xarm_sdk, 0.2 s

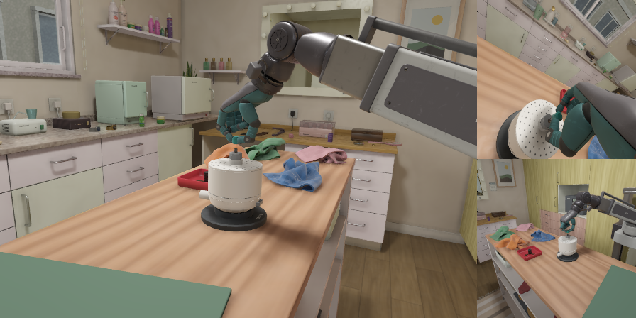R 643 -191 164, 0 0 -100, 95 -30 0, 0, tips 18 33 104, 19 60 105, 7 32 73, -8 29 67, -17 31 59. Base. Camera 368 434 284, 39 -90 -22, -92 -40 3
arm.set_servo_cartesian([642.7, -190.6, 164.4, -180.0, -0.2, 72.4])
arm.set_gripper_position(0)
arm.move_thumb(17.8, 33.5, 104.3)
arm.move_index(19.1, 59.9, 104.6)
arm.move_middle(6.6, 32.2, 73.1)
arm.move_ring(-7.8, 28.7, 66.8)
arm.move_little(-16.7, 31.1, 58.7)
base.move(0.0, 0.0, 0.0)

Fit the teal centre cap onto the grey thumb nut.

arm.set_servo_cartesian([642.3, -189.2, 161.1, -178.6, -0.7, 72.4])
arm.move_thumb(17.7, 34.9, 102.9)
arm.move_index(19.8, 54.4, 101.6)
arm.move_middle(6.5, 32.4, 73.6)
arm.move_ring(-8.0, 28.7, 65.4)
arm.move_little(-15.9, 30.9, 59.8)
base.move(0.0, 0.1, 0.0)
